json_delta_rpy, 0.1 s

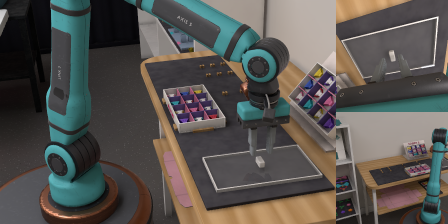R 654 -198 66, 0 0 -100, -92 -38 0, 30. Camera 676 -1183 658, -22 87 -45, 97 22 -5

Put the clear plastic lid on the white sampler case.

{"arm": {"position": {"x": -0.5, "y": 0.1, "z": -3.7}}}
